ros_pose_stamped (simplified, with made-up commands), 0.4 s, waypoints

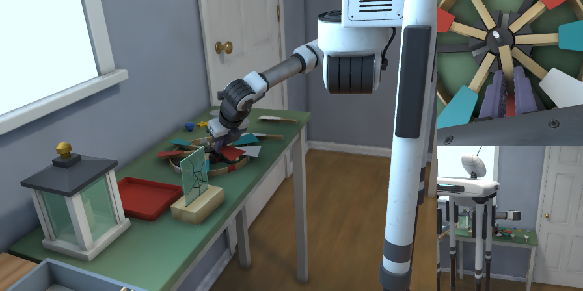R 642 -125 57, 49 -27 -83, -50 -87 -1, 11. Base. Camera 62 858 565, 47 -79 -40, -88 -47 -11
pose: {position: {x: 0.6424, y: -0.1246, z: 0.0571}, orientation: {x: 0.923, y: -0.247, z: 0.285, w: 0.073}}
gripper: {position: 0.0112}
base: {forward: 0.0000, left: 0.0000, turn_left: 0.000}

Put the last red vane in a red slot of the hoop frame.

pose: {position: {x: 0.6430, y: -0.1159, z: 0.0539}, orientation: {x: 0.922, y: -0.253, z: 0.283, w: 0.074}}
gripper: {position: 0.0000}
base: {forward: 0.0000, left: 0.0001, turn_left: 0.000}
